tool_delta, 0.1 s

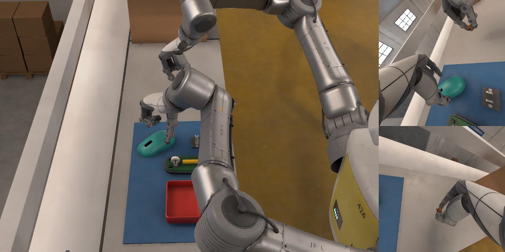R -38 824 1085, 19 97 -12, -81 23 54, 7, tips 16 35 134, 17 68 135, 7 48 70, -11 45 62. L -89 839 892, -12 99 -7, 69 4 -72, 40, tips 12 -12 134, 16 -90 135, 6 -47 80, -11 -43 71. Camera 891, -1 68 73, 100 1 0

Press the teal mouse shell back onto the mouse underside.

R500500500500500500493t500506498i500495498m500500500r500500500 L503500519500499500499t500500500i500500500m500500499r500500500
